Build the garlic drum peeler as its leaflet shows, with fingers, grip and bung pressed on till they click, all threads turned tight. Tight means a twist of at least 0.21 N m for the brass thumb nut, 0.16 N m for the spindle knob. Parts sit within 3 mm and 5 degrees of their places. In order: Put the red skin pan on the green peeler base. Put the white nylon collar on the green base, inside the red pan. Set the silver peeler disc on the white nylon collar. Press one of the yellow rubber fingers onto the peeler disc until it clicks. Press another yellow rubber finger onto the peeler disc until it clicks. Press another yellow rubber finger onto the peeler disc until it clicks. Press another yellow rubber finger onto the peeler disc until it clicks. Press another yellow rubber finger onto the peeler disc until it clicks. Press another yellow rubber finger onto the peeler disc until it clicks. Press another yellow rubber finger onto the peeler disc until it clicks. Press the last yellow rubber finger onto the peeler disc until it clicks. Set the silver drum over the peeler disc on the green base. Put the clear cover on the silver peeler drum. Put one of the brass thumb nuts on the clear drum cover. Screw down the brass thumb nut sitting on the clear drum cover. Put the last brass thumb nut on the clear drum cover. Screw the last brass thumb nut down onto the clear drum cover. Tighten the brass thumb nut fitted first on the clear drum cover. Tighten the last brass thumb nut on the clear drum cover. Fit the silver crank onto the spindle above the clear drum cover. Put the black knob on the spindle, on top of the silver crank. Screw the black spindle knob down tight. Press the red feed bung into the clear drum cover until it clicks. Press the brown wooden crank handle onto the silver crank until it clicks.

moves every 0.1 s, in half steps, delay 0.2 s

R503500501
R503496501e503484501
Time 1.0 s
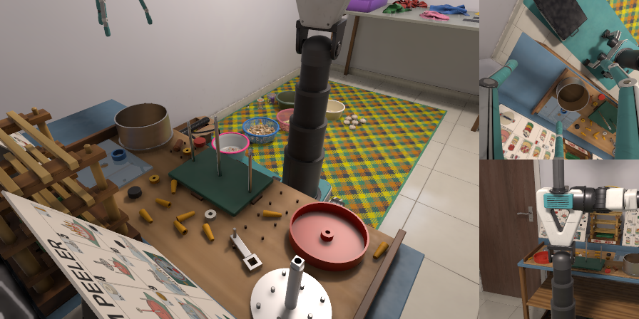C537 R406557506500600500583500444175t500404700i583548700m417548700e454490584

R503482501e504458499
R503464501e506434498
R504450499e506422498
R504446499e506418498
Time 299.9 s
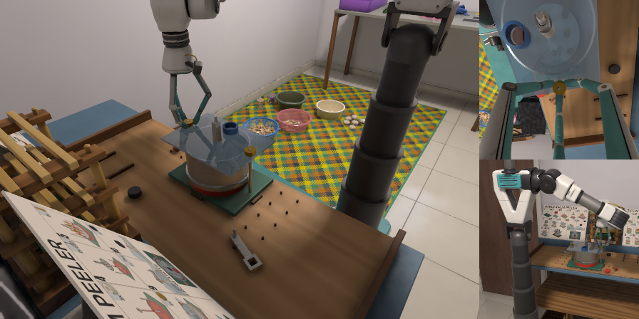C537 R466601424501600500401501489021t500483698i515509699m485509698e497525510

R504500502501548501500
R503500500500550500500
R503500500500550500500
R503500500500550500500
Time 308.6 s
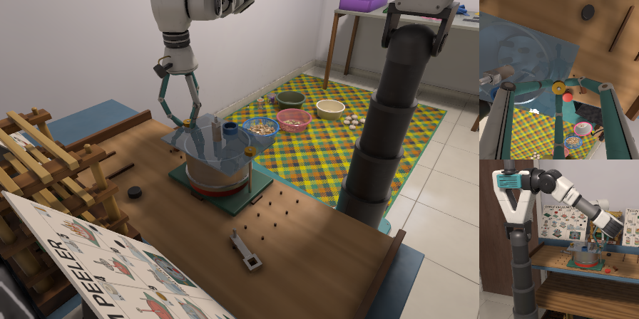C537 R466601424500600501431499572027t500480698i517509699m483510699e503536507

R504502502499344499500t500499501i502501500m498501500
R503500500499344499500t500499501i502501500m498501500
R503502500499342499500t500498501i501501500
R503500500500350500500t500501501i498500501m501499501
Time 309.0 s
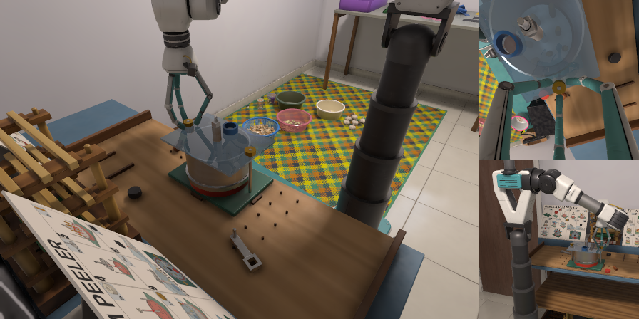C537 R466601424500600500400500493032t500478699i520511699m481511699e498527510

R503500500500392500500t500507501i493497501m506496501
R503500500500438500500t500511500i490495500m510494500
R503500500t500505499i493496498m507496498
Rt500509496i487492494m512493495
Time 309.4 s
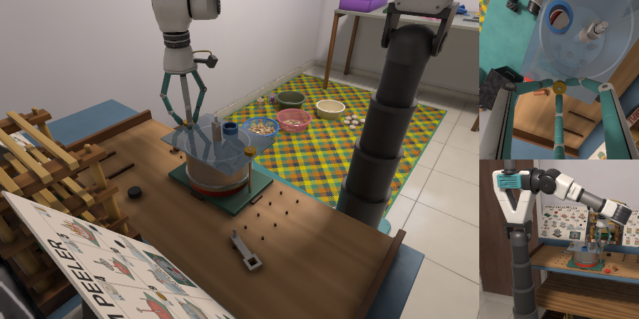C537 R466601424500600500433500426025t500482700i517510700m484509700e494521511

Rt500512494i483488492m517491492
hold
Rt500512496m518492493
Rt500514496i482487492m520491493
R503498500500508500500t500519493i476483488m526487489
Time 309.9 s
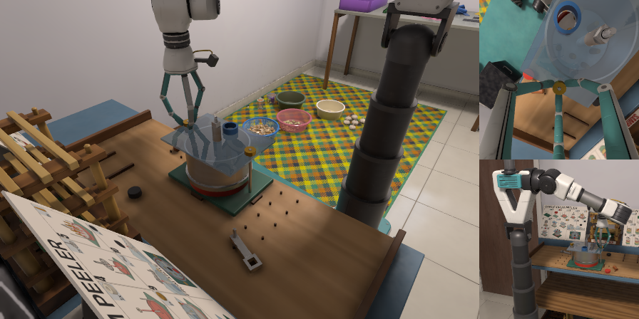C537 R466601424500600500438500422022t500483698i515510699m485508699e494520511

R503498500500524500500t500520493i474482488m527487488
R503498500500538500500
R503498500500546500500i474483488
R503498500500548500500
R504498499500550500500i472486488m524484489
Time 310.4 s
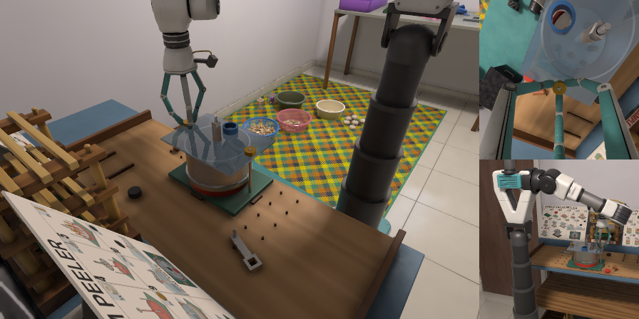C537 R466601424500600500430500429021t500483698i516508699m486509699e494521511

R504498499500550500500i471488487m522482489
R504498499501550501500i470490487m521481489
R504498499501550501500
R504498499501550501500i469490487m521480489
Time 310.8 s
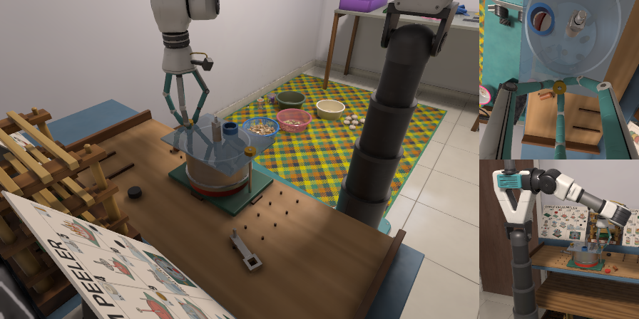C537 R466601424501600500413500451021t500483698i517505699m488511698e495522511

R504498499499550501500
R504498499499550501500i469491488m520479489
R503498500499546501500
R501498499500536500500i468492487m520478489
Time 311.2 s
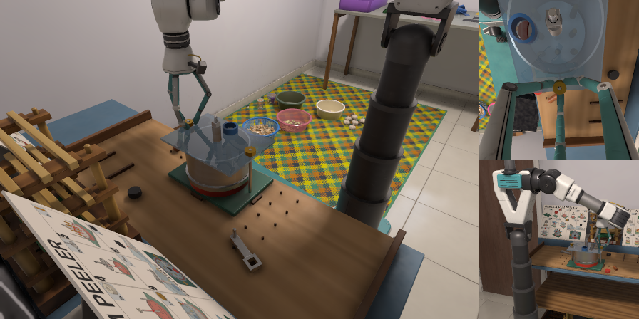C537 R466601424500600500403500477021t500483698i517506699m488511699e496525510

R501498499500526500500
R501498499500520500500
R503498500500518500500
R503498500500518500500
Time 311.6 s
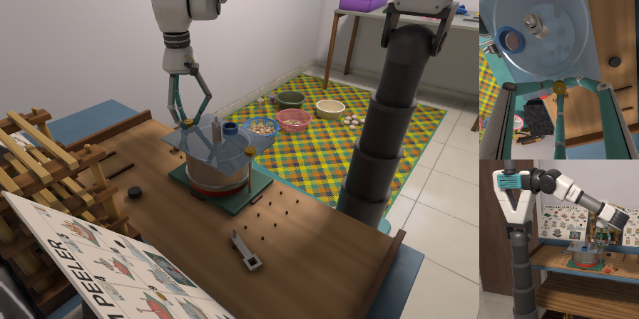C537 R466601424500600500400500499021t500483698i516507699m486509699e498526510

R503498500501518501500
R503498500501516501500
R503498500500516500500
R503498500500516500500
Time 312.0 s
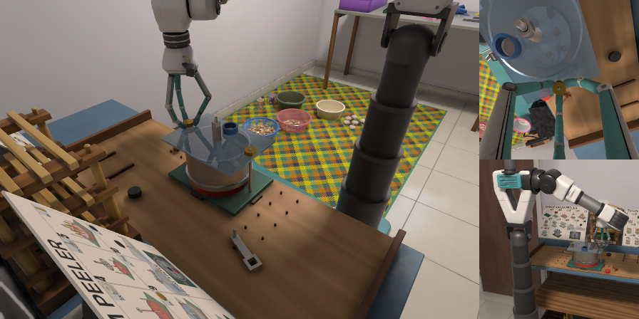C537 R466601424500600500400500508021t500483698i515508699m486509699e498527510

R503498500500518500500i470491488m522479488
R503498500500518500500
R503498500500518500500
R503498500500518500500
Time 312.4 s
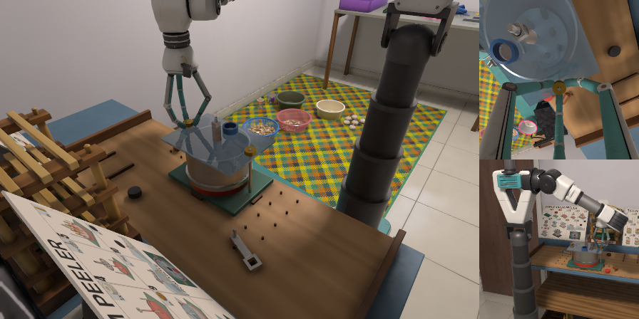C537 R466601424500600500401500517021t500483698i515508699m486509699e498528510

R503498500500518500500
R503498500500518500500
R503498500500518500500i469492488m522478488
R503498500501518501500
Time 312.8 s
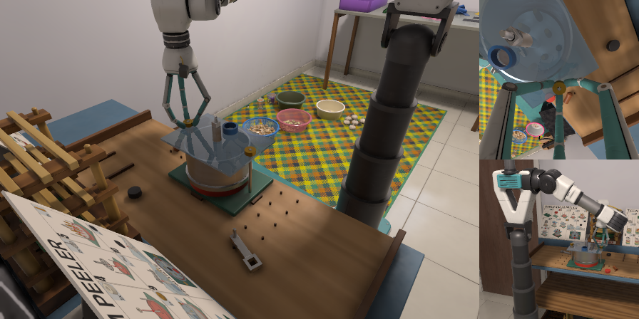C537 R466601424500600500404500527021t500483698i515508699m486509699e499529510

R503498500501518501500
R503498500500518500500
R503498500499518501500
R503498500499518501500
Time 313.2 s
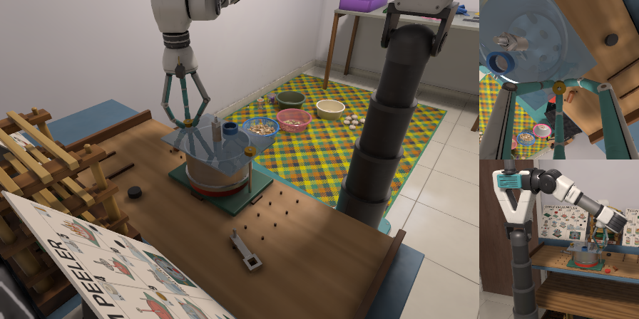C537 R466601424500600500407500536021t500483698i515508699m486509699e499530509

R503500500500496500500
hold
Rt501519494i469493488m521477488
hold
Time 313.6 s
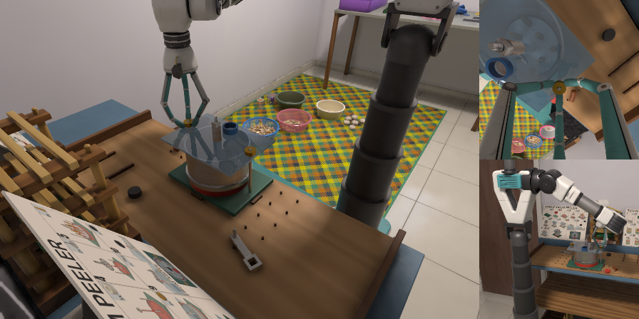C537 R466601424500600500409500543021t500483698i515508699m486509699e500531509

hold
Rt500512496i481495493m514486493
Rt500502499i497499499m503498499
Rt500499500i501500500m499500500
Rt500499500i501501500m499500500
Rt500499500i501501500m498500500
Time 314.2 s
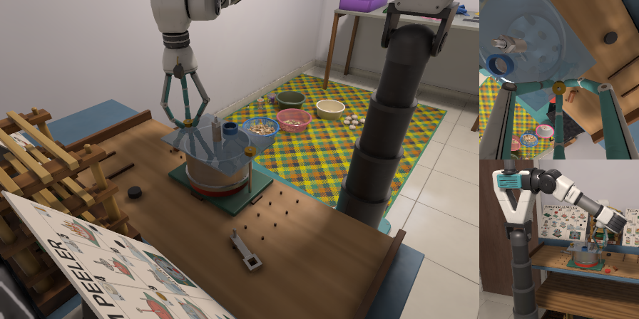C537 R466601424500600500408500538024t500482698i516509699m484509699e500530509

Rt500498500i501501500m498501500
Rt500494500i504503500m495503500
hold
Rt500497501i503502500
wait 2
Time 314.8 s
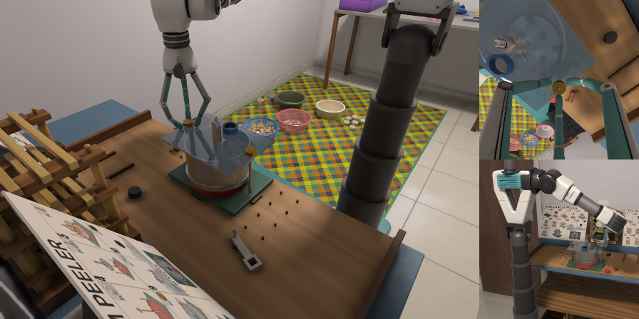C537 R466601424500600500408500538035t500475699i521512699m479512699e500530509

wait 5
R503502500
hold
hold
R503496500
R503488500
R504476499500498500500
R507464496500490500500t500499500i501501500m499501500
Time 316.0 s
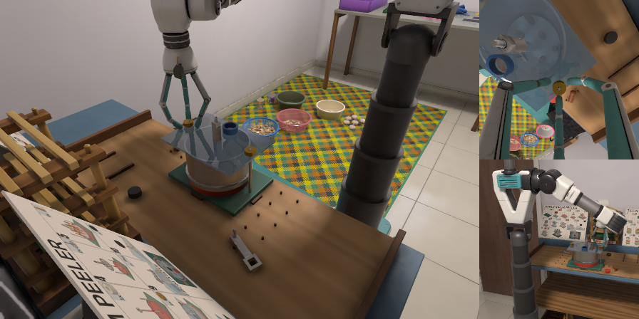C537 R466601424500600500408500538037t500475700i522513699m478512699e500530509

R516454488500468500500
R525446480500442500500
R538442471500414500500
R547440463500390500500
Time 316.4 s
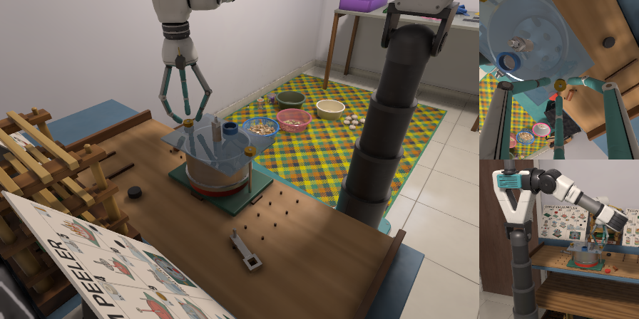C537 R467595423500600500404500529039t500474700i522513699m477513699e498528509

R553446458500376500500
R555454456500370500500
R555470456500368500500
R555482456499366499500
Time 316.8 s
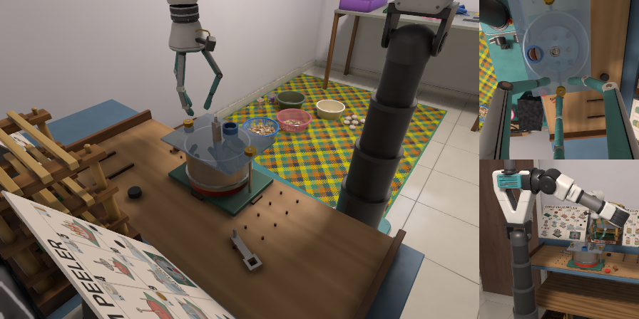C537 R474585417500600500405500470040t500474700i523514699m477513699e494524506

R555492456499366499500
R555498456500366500500
R555500456500368500500
R556502455500366500500
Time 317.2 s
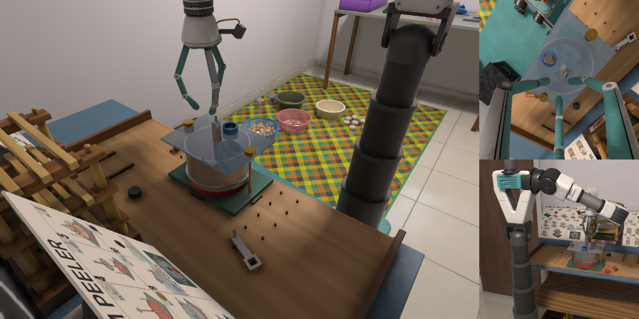C537 R483582410500600500452500412040t500474700i523514699m477513699e491524501

R556502455500366500500
R555504456500366500500
R555514456500368500500
R555526456500368500500
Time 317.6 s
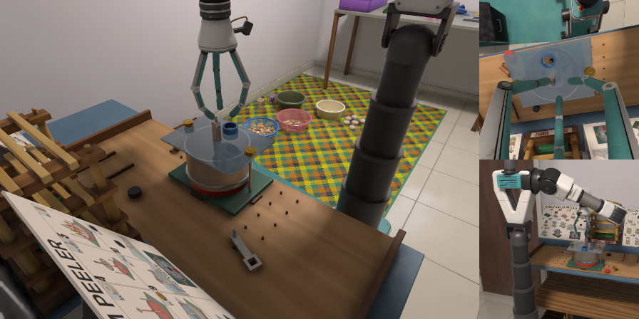C537 R492582402500600500525500403040t500474700i523514699m477513699e489525493

R556542455499366499500
R553552455499368499500
R550560460499380499500
R543562467499400501500
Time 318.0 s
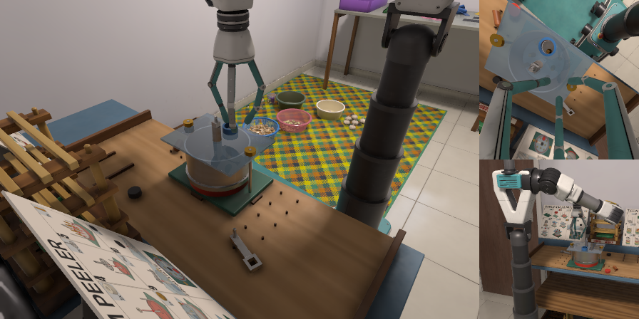C537 R500587395500600500585500447040t500474700i523514699m477513699e488527485

R531558478499428501500
R519552485499456501500
R510540493
R504528499500492500500t500503500i498498500m502499500
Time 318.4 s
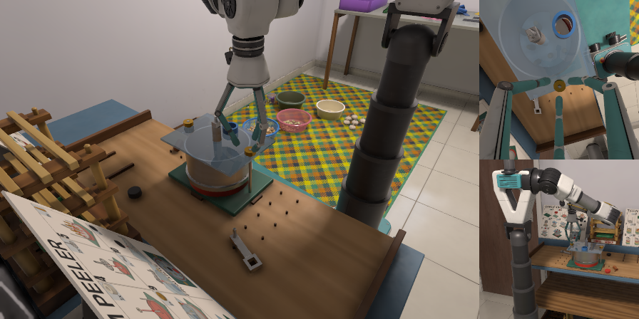C537 R506596390500600500600500499040t500474700i523514699m477513699e489530479

R503516500t500509500i493495500m507496500
Rt500512500i490494500m510494500
Rt500506500i490494500m510494500
Rt500502500i499500500m501500500
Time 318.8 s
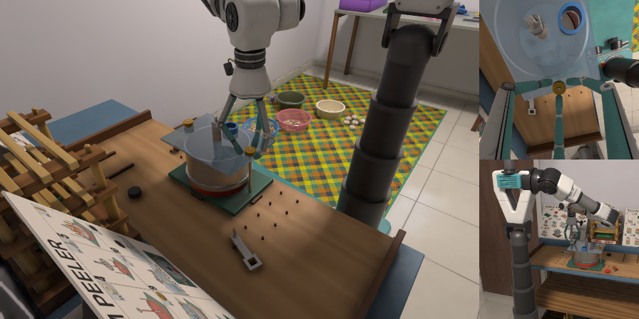C537 R507601389501600500600499505028t500481700i518510700m482510699e490532478

Rt500509497i491495496m509495496
Rt500516494i482490492m518490492
Rt500521492i475486489m525486489
hold
Ri477486490
Rt500519493
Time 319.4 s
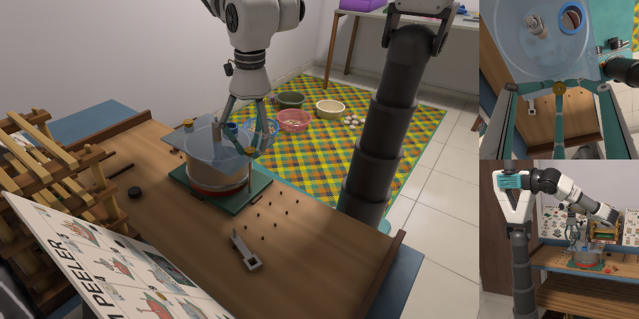C537 R507601389501600500600499505021t500484699i515509699m485509699e490532479

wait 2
R506502500500508500500t500521492i474484488m526484488
R506502500500524500500m527484488
R506502500500538500500t500522492
R506500500500548500500i473485488
R506500500500552500500
R506500500500552500500i471488488m524481488
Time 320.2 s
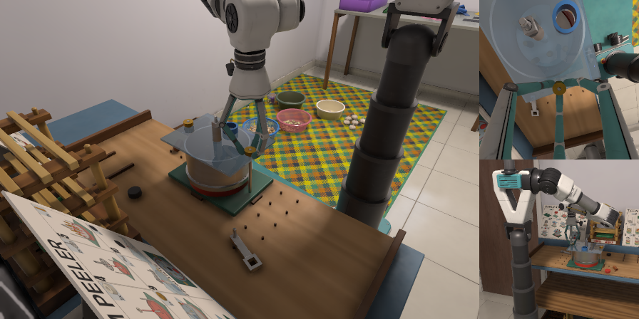C537 R507601389501600500600499495021t500484699i515507699m486510699e490533479

R506502500500552500500
R506502500500552500500i470489487m522480488
R506500500500552500500
R506500500500552500500
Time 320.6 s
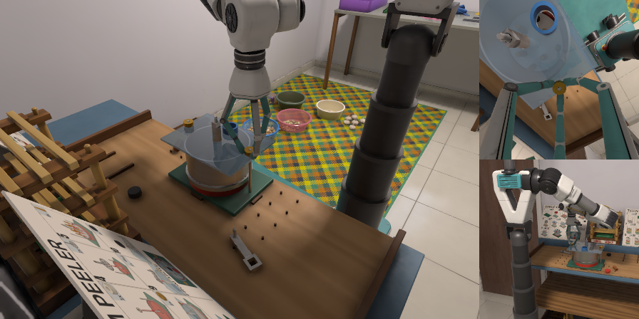C537 R507601389501600500594499467021t500483699i516506699m487510699e492535479

R506500500500548500500i470490488m522479489
R506500500500538500500
R506500500500528500500
R506500500500520500500
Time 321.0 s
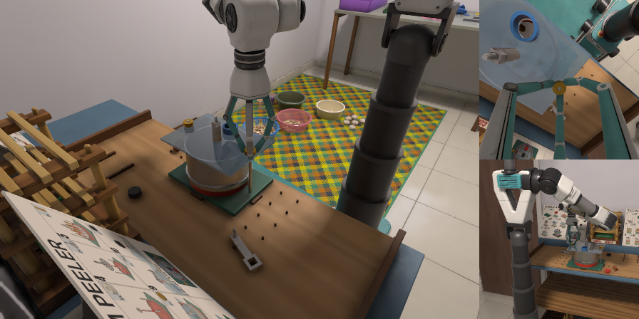C537 R507601389501600500581499442021t500483699i516506699m486510699e494537479

R506500500500518500500
R506500500500518500500
R506502500500518500500i470490488m523478488
R506502500500518500500
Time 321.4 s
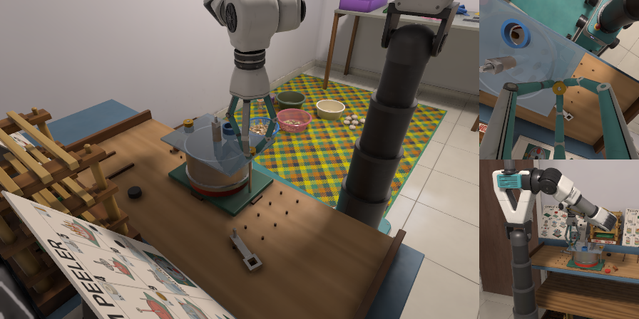C537 R507601389501600500573499431021t500484699i516507699m486510699e495538479

R506500500500518500500
R506500500500520500500
R506500500500520500500
R506500500500518500500
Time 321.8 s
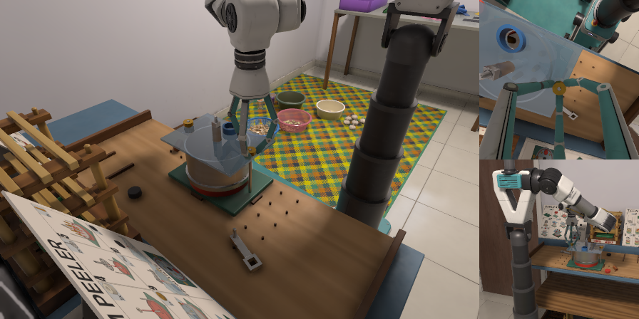C537 R507601389501600500566499425021t500484699i515507699m485509699e495539479

R506500500500524500500
R506500500500534500500i470490487m523478487
R506502500500538500500
R504500499501534501500
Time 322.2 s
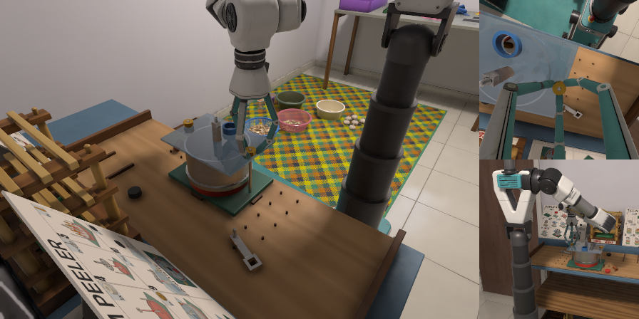C537 R507601389501600500558499418021t500484699i515507699m485509699e496540479

R504500499501528501500
R504500499500522500500
R504500499500520500500i470491488m523477487
R503500500500494500500
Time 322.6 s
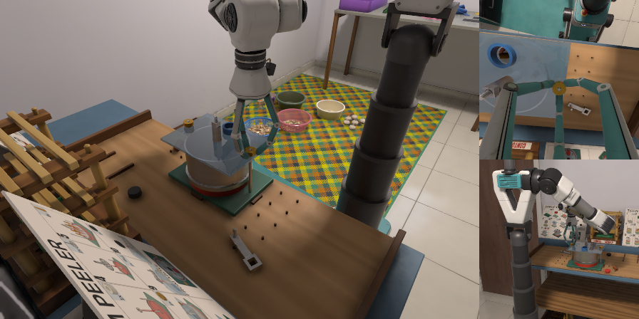C537 R507601389500600500542500409021t500484699i515508699m485509699e497542479

hold
hold
hold
hold
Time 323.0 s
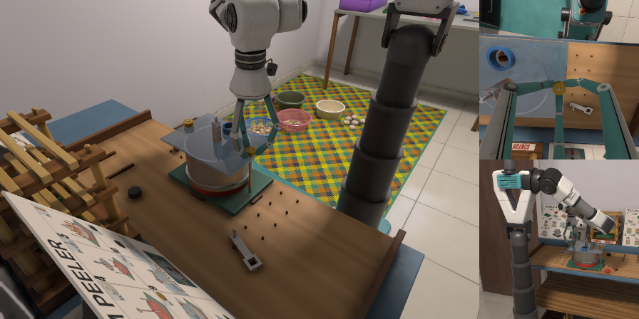C537 R507601389500600500541500409021t500484699i514508699m484509699e498542479

R503500500500506500500t500531487i460482480m535472479
R501500499500514500500t500534485i457480477m539470476
R501500499500522500500
R501500499500526500500i456480476
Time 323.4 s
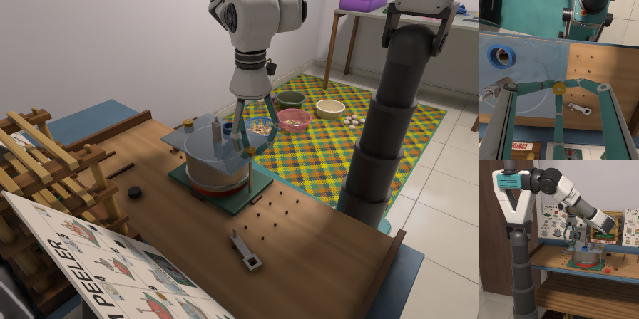C537 R507601389501600500541500409020t500484699i514508699m484508699e497542479

R501500499500528500500
R501500499501528501500
R504500499501530501500i455481476m538469476
R504500499499530501500e500500503
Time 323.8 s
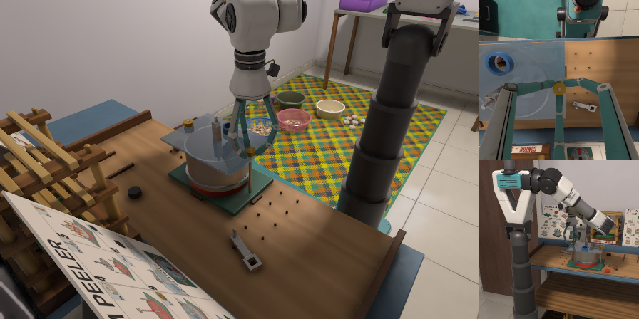C537 R507601389501600500528500404020t500484699i515508699m485509699e498543479

R503500500499528501500e490488507
R503500500500528500500e484482506
R501500499500528500500
R501500499500528500500
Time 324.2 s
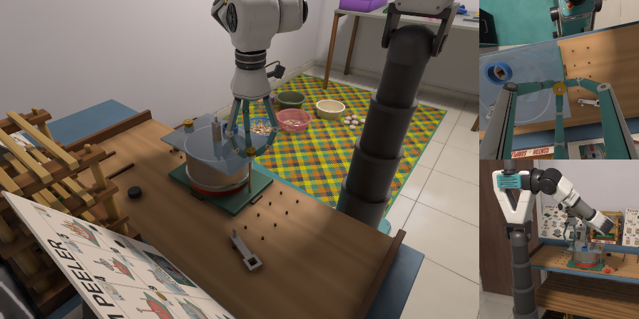C537 R507601389500600500513500401020t500484699i515508699m486509699e499544479

R503500500500526500500
R503500500500520500500
R504500499500516500500i453483476m536467476
R504500499500512500500
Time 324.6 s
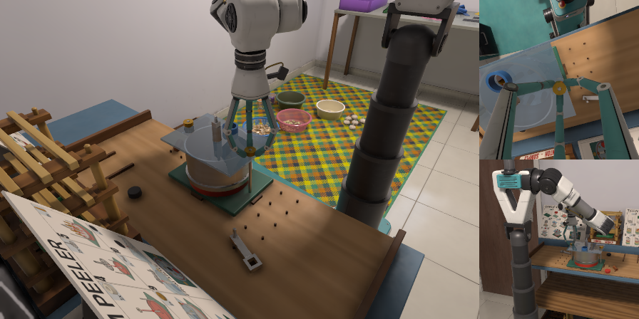C537 R507601389500600500499500400020t500484699i516507699m486510699e498543479

R504500499500512500500
R503500500500510500500
R503500500500510500500
R504500499500510500500i453484476m536465476
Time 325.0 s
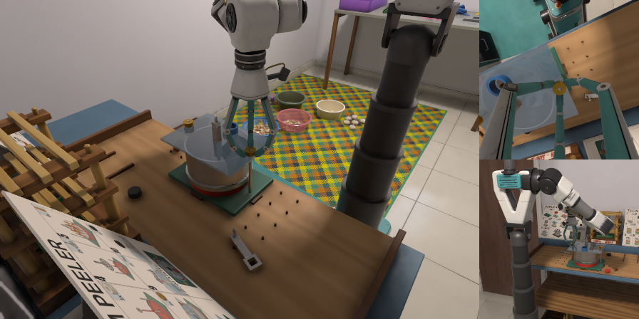C537 R507601389501600500492500400020t500484699i515507699m486510699e499544479

R503500497500510500500
R503500497500512500500
R503500500501512501500
R503500500500500500500i452485476m535465476
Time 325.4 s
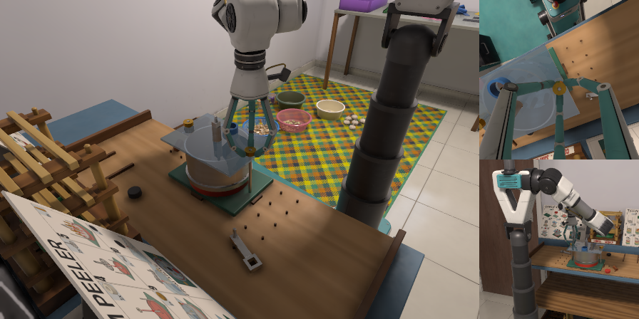C537 R507601389501600500488500401020t500484699i515507699m486509699e499544479

hold
hold
hold
hold
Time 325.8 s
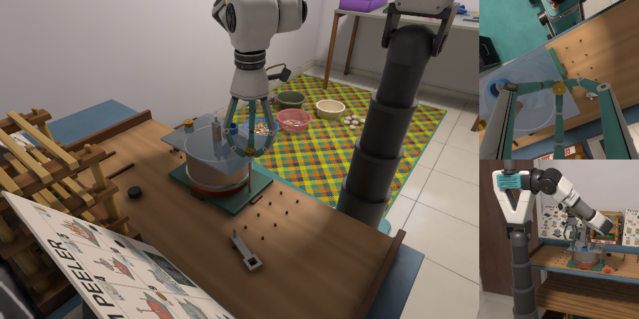C537 R507601389501600500488500401020t500484699i515508699m485509699e499544479

R503500500500494500500t501529488i459486480m533471480
R503500500500488500500t500512496i482494494m514487494
R503500500500488500500t500499500i500500501m500500501
Rt500499500i501500500m499500500
R503502500t500499500i501501500m499500500
